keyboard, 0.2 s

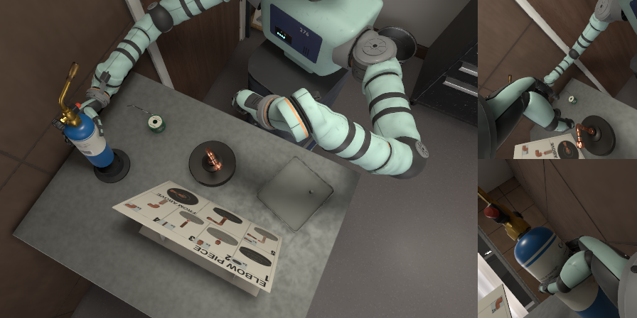R -418 734 316, 38 2 -93, -91 -16 -37, 65, tips 11 3 104, 16 82 106, 2 79 105. L 10 616 323, -13 99 11, 78 17 -60, 30, tips 13 -10 105, 13 -68 105, 5 -36 62. Base. Camera 979, -1 95 32, 100 1 0

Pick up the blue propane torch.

R> d14 r4 w5 k2 e4 j5 x15
